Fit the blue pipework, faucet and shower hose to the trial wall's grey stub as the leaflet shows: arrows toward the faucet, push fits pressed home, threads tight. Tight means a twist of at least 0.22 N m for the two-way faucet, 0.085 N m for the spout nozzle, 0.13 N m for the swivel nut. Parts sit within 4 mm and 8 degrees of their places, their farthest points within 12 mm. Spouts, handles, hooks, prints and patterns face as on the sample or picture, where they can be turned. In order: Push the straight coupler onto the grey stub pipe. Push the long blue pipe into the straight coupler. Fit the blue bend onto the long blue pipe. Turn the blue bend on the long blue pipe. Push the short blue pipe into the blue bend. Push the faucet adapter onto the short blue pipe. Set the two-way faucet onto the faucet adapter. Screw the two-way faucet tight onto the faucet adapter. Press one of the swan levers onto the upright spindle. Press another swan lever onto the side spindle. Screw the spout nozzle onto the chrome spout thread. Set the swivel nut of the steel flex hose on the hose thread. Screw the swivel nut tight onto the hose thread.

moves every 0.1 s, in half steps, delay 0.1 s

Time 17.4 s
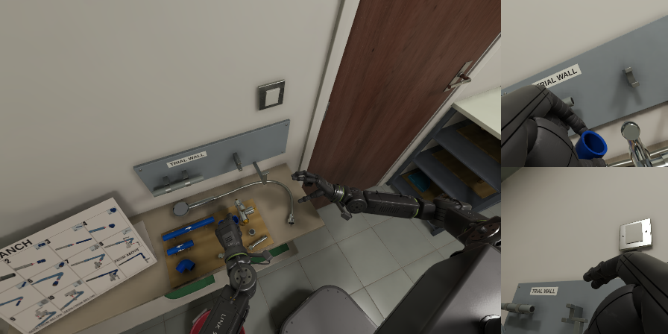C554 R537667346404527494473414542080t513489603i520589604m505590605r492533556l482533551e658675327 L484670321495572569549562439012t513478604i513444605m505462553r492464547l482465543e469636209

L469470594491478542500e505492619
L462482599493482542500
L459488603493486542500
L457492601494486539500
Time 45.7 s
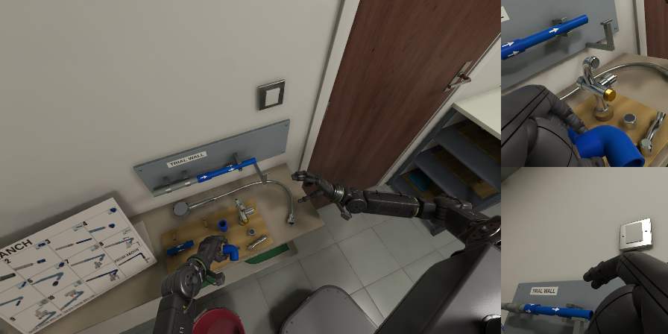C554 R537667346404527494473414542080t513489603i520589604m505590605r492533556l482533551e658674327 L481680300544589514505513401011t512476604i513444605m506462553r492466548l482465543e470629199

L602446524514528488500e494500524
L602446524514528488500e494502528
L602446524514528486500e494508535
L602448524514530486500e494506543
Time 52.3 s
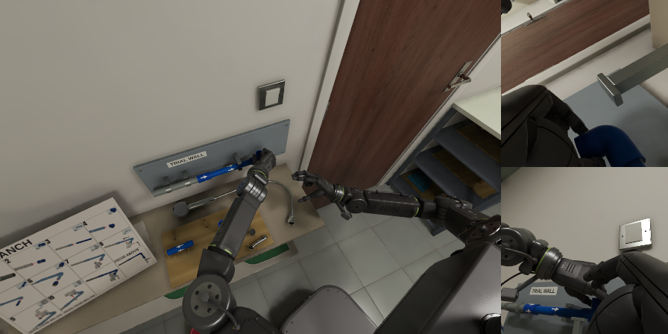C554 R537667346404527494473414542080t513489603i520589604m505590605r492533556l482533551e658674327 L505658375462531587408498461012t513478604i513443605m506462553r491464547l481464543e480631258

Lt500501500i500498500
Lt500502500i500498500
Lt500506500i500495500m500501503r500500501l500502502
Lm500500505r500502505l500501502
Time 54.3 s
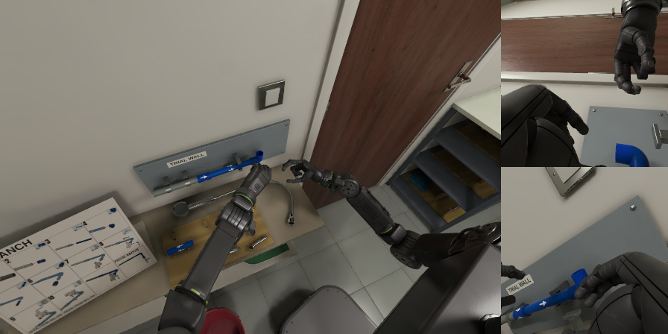C554 R528662358405515471468474591033t513517604i520562605m505562605r492533555l482533550e628694305 L503648349492552585423551461022t513485604i512436605m506464562r491467556l482467550e469616234

R472494533442506491500e468482545 L483532421501492439500
R468496534444508488500e468478549 L484544418501490439500
R467500537444512484500e463472554 L485548420502488441500
R466502538445512481500e456468552 L487546425502488445500
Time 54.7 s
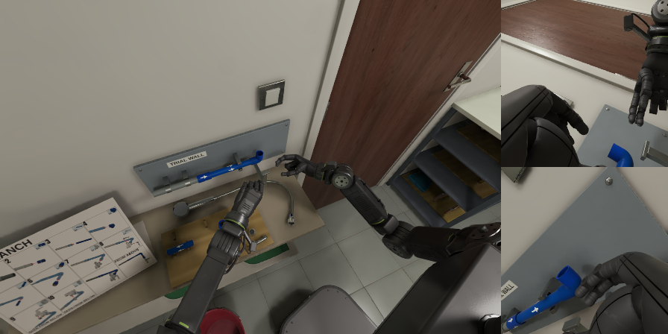C554 R523661363405508469470509595035t513515604i520564605m505563605r492533555l482533550e623691313 L500652335508552585449575458022t513485604i512436605m506464562r491467556l482467550e467621221

R464504540446514479500e455462555 L490538442503490458500
R462504539448514478500e451458554 L494526459501494471500
R466504538451514479500e455456555 L498512479500498485500
R470504533457512483500e464456549 L501504491
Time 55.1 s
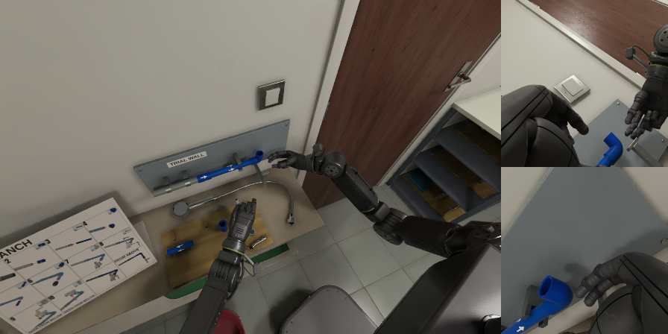C554 R516661371404510473480543588035t513515604i520564605m505563605r492533555l482533550e616685322 L498659324517548586474586457022t513485604i512436605m506464562r491467556l482467550e468627211

R480502525469508487500e472464537
R489500515479506491500e479476523
R496500506
R500498500495502498500
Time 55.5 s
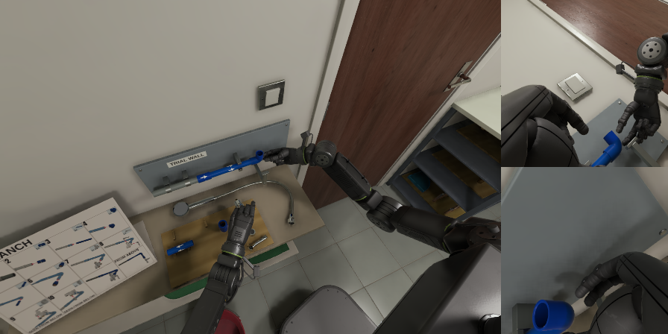C554 R511662376404513476489563577035t513515604i520564605m505563605r492533555l482533550e610679329 L498660323518548586477587457022t513485604i512436605m506464562r491467556l482467550e468628211

hold
R502498499
hold
hold
hold
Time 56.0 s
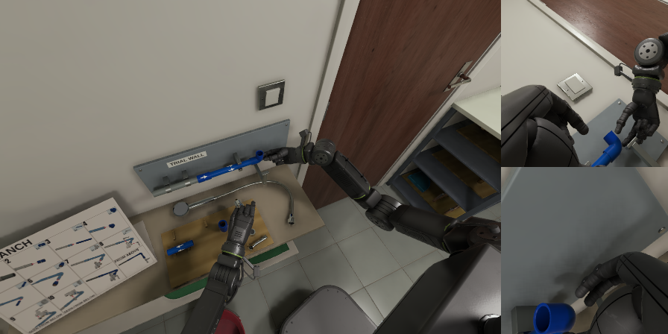C554 R511662376404513476491565576035t513515604i520564605m505563605r492533555l482533550e610678330 L498660323518548586477587457022t513485604i512436605m506464562r491467556l482467550e468628211

L504500500
hold
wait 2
R497500497503500503500
R490502496506500504500
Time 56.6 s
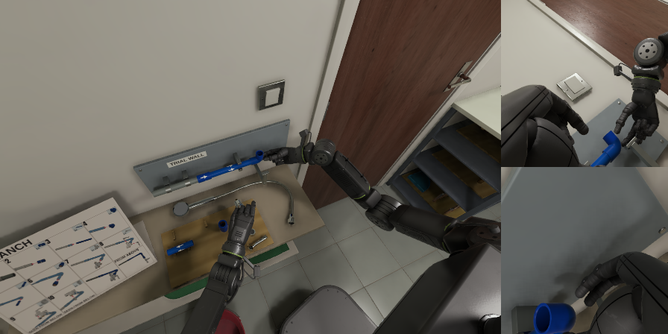C554 R511662376404513476490565576035t513515604i520564605m505563605r492533555l482533550e610678330 L498660323518548586477587457022t513485604i512436605m506464562r491467556l482467550e468628211

R478504494509500507500e496498500
R469504493509500507500e496494506
R467504492e490490508
R466504490t500503500i500497500m500497500e487488510
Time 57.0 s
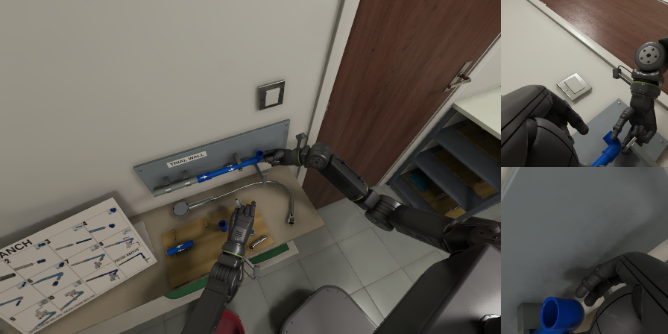C554 R506663375403511477488560579035t513515604i520564605m505563605r492533555l482533550e609678329 L498660323518548586477587457022t513485604i512436605m506464562r491467556l482467550e468628211

R473502491501500502500t500505500i500495500m500495500e486488508
R483500494i500495500m500495500
R492498497t500504500i500495500m500495500
Rt500504500i500495500m500495500
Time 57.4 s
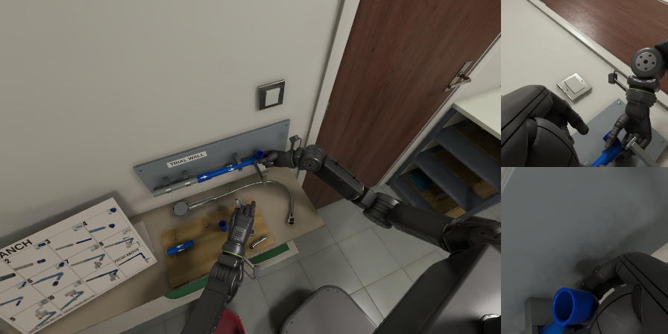C554 R501664374403510477488560579026t513519604i520559605m505558605r492533555l482533550e607676331 L498660323518548586477587457022t513485604i512436605m506464562r491467556l482467550e468628211

Rt500504500i500495500m500495500
Rt500499500i500494500m500500499
Rt500505499i500498499m500498499
Rt501513497i499496498m500495498r500501498l500500499
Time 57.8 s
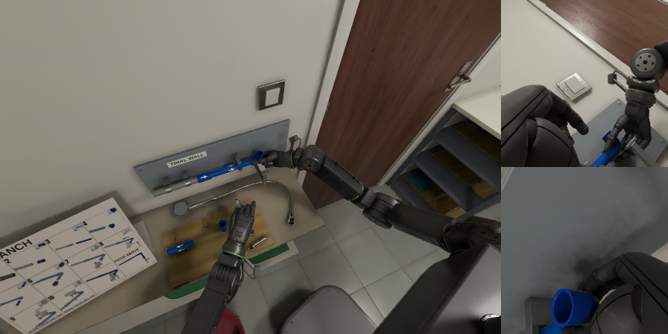C554 R501664374403510477488560579023t513519605i520555606m505556605r492533555l482533550e607676330 L498660323518548586477587457022t513485604i512436605m506464562r491467556l482467550e468628211

Rt501518495i499494497m500492497r500500497l500500498
Rt501513496i499494498m500494498
R502498499508500503500t501513497m499493498r500500498l500500498
R502500499516500507500i499493499r500500498l501500498
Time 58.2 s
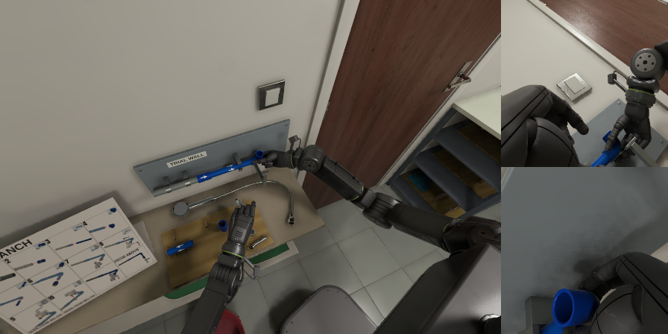C554 R501664374403510477488560579020t513522604i520555605m506556605r492533553l482533548e607676330 L498660323518548586477587457022t513485604i512436605m506464562r491467556l482467550e468628211

R504500499531500513500t501513497r500500498
R504500499544500519500t501514496i499493498r500500498l500500498
R503500497555500523500t501516495i499492497m500492497r500500498
R502500499559500524500t501518495i499491497r500500498l500500498
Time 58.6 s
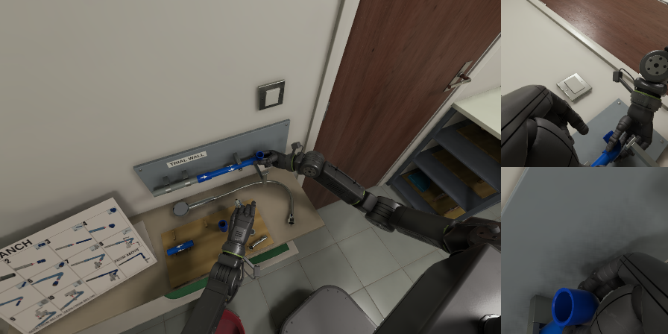C554 R501664374403507479483541589020t513522604i520555605m505555605r492533550l482533545e609679329 L498660323518548586477587457022t513485604i512436605m506464562r491467556l482467550e468628211

R502500499562500525500m500491497r500501498l500501498
R502500499562500527500
R502500499562502527500
R502502499562502527500
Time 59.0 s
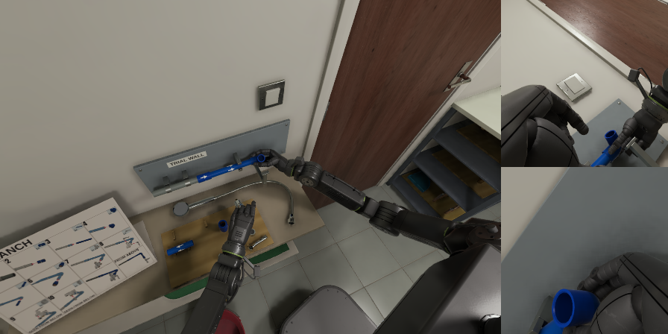C554 R501664374402500480480503598020t513522604i520554605m505555605r492534548l482534543e613682326 L498660323518548586477587457022t513485604i512436605m506464562r491467556l482467550e468628211

R502502499562502527500m500492497r500501499l500501499
R502500499562500527500
R502500499562500525500
R502500499560500526500
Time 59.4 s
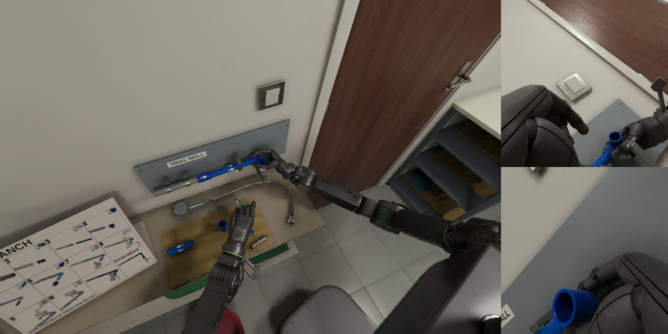C554 R501664374403492479483463591020t513522604i520554605m505555605r492535547l482535543e613681327 L498660323518548586477587457022t513485604i512436605m506464562r491467556l482467550e468628211

R502500499560500526500r499501500
R502500499555500525500
R501498497544500519500
R501498497531500513500
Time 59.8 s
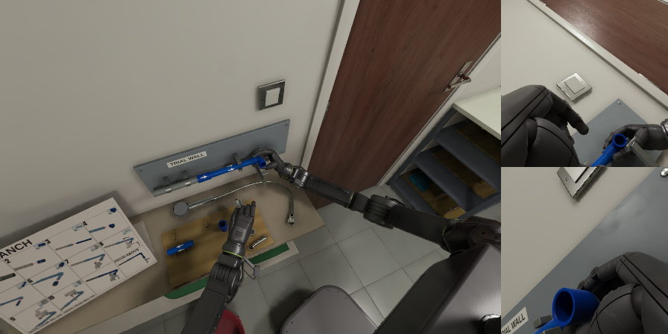C554 R501664374404486475491431572020t513522604i521555605m505555605r491536547l482535542e606677330 L498660323518548586477587457022t513485604i512436605m506464562r491467556l482467550e468628211

R501498497516500509500
hold
hold
R502498499500500500500
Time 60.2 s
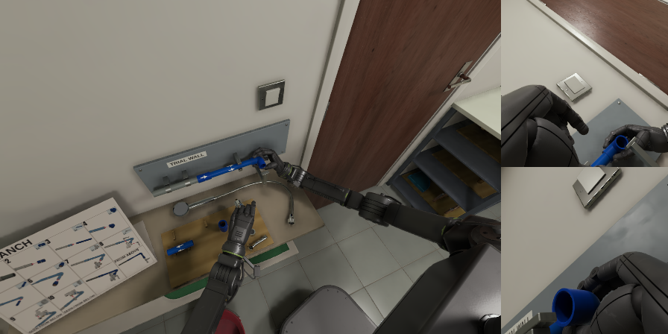C554 R501664374405484474495424565020t513522604i520555605m505555605r491536547l482535542e602674331 L498660323518548586477587457022t513485604i512436605m506464562r491467556l482467550e468628211

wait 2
R501498497497500499500
R501498497495500498500
R499498496495500498500
R493498494
R486498493
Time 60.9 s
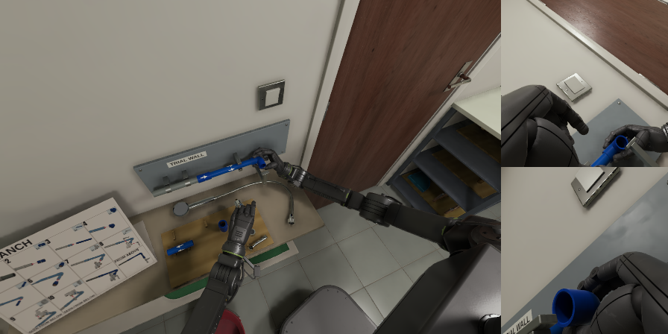C554 R501664374405485474494425566020t513522604i521555605m505555605r491536547l482535542e603674330 L498660323518548586477587457022t513485604i512436605m506464562r491467556l482467550e468628211

R481498490
R478498487
R475498486
R473498485
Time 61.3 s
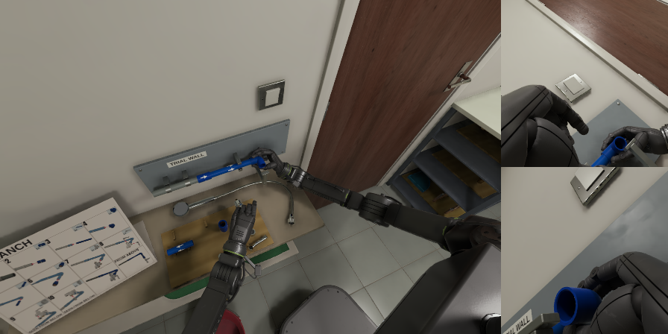C554 R500664374405484474494426567019t513523604i521555605m505555605r491536547l482535542e601674330 L499660324518548586476587457022t513485604i512436605m506464562r491467556l482467550e468628211

R470498484
hold
hold
L497500497
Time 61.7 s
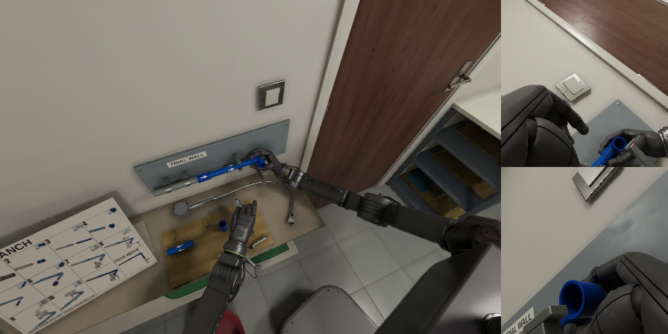C554 R498664373405484474494426567019t513523604i521556605m505555605r491536547l482535542e599673330 L499660324518548586476587457022t513485604i512436605m506464562r491467556l482467550e468628211

hold
hold
R501494497t501509497i498493498m500495498
R506496500t500503499i499498499m500498499
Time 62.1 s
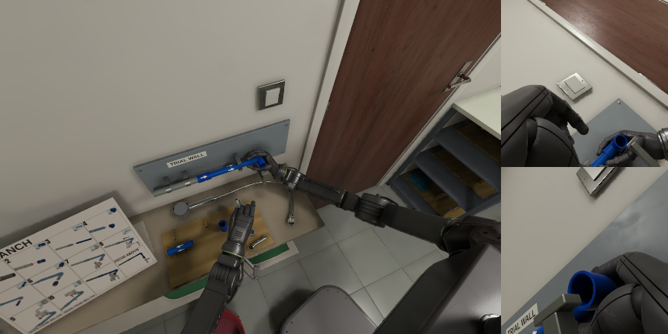C554 R496664372405485474493426567014t513527603i521555605m505553604r491536547l482535542e598673329 L498660323518548586477587457022t513485604i512436605m506464562r491467556l482467550e468628211

Rt500499500i500501500m500501500
Rt500499500i501501500m500502500
Rt500498500i500502500m500502500
Rt500498500i500502500m500503500
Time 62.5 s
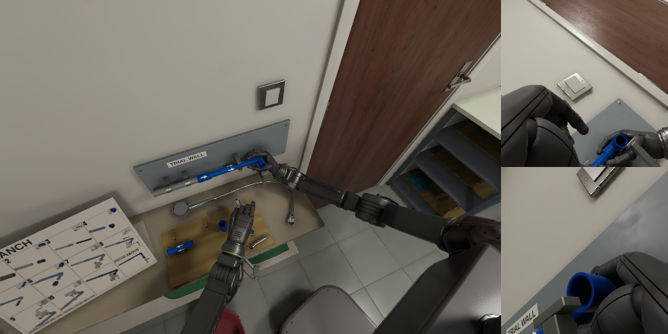C554 R496664372405485474493426567018t513524603i521557605m505555605r491536547l482535542e598673329 L498660323518548586477587457022t513485604i512436605m506464562r491467556l482467550e468628211

Rt500494500i500506500m500507500r500499501l500499501
Rt500491501i500506500m500509500r500499504
Rt500493501i499504500m500506500r500499503l500499503
R504498499i499502500r500499506l501498504
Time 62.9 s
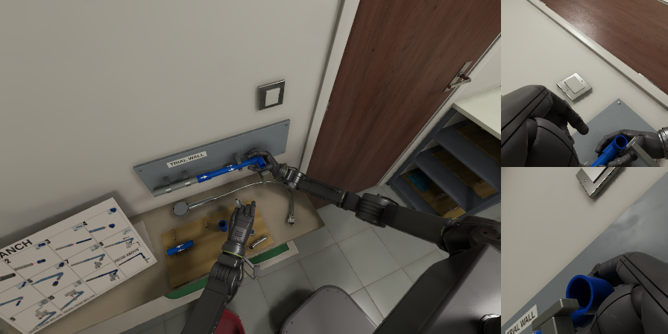C554 R496664372405485474494426567032t512517604i521563605m505563605r491535549l481534543e599673329 L498660323518548586477587457022t513485604i512436605m506464562r491467556l482467550e468628211

Rm501500500l501499505
hold
Rr500500502l500500502
Rl500500502
hold
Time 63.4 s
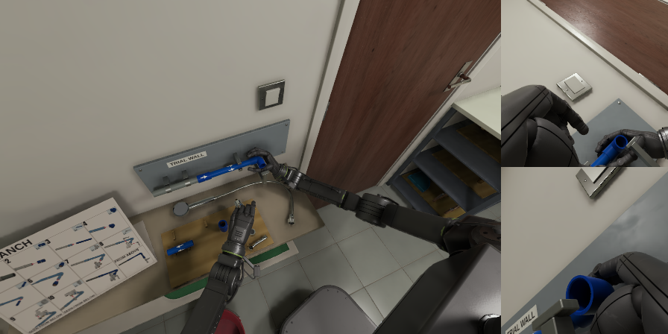C554 R496664372405485474494426567035t512515604i520564605m506563605r491534555l482533550e599674329 L498660323518548586477587457022t513485604i512436605m506464562r491467556l482467550e468628211

hold
R509498501 L500500489497498499500t500498500i500501500
R516498502 L495504476493494499500t501492499i501506500m500500499r500500499l500500499
R526500505 L484510455486486497500t500498500i500501500m499500500l501500500
R535502506 L474514435478480498500t500501500r500499500
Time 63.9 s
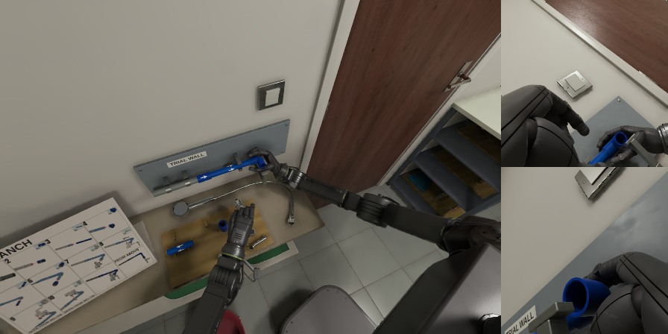C554 R498664372405485474494426567035t512515604i520564605m506563605r491534555l482533550e600674330 L497661321517550585478586454017t513481604i513439605m506463562r491467555l482467549e468628209

R542504509500502500500 L466518415471474497500
R549504508501504497500e540520499 L461520402466470496500
R559508507503508490500 L460522395466468496500
R571512504504514483500 L458524396464468497500
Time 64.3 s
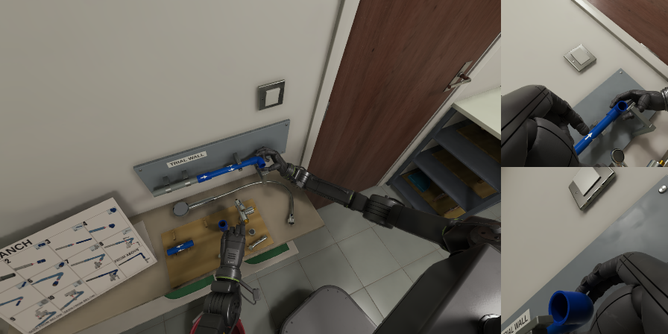C554 R505665374404486476494426567035t512515604i520564605m506563605r491534555l482533550e606676330 L490665305504564577489577437020t513483604i513437605m505464562r491466556l483467550e472626193

R580514500506520476500 L455526404464468495500
R584516494507524469500 L451528421465470494500
R577514488507524463500 L439534451467472494500
R565514485506522461500 L426540482467476494500
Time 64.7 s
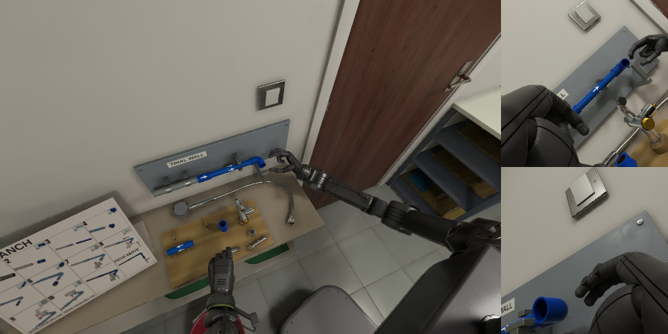C554 R518668374401503488490425565035t512515604i520564605m506563605r491534555l482533550e623683327 L481670289493578562505562422020t513483604i513437605m505464562r491466556l483467550e480624175

R546510486504518466500 L415548515468478491500
R530508490503512475500 L410550538468480491500
R517502493e518500497 L404552551470480490500e452490590
L403550554470480490500
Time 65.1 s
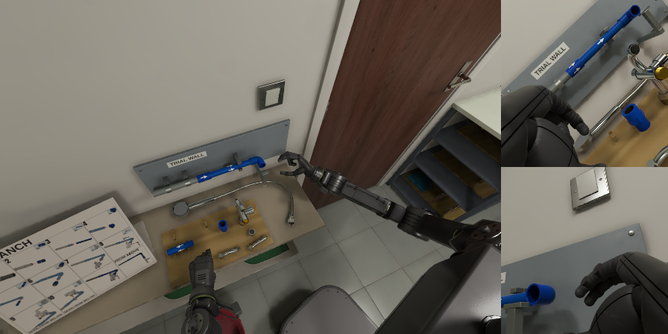C554 R526671372403522498482426565035t512515604i520564605m506563605r491534555l482533550e637685323 L465679291490589545519546413020t513483604i513437605m505464562r491466556l483467550e477624180

L401550555471478492500
L403548554471478492500
L410546549474480493500e474474618
L420538543476484494500e483482608
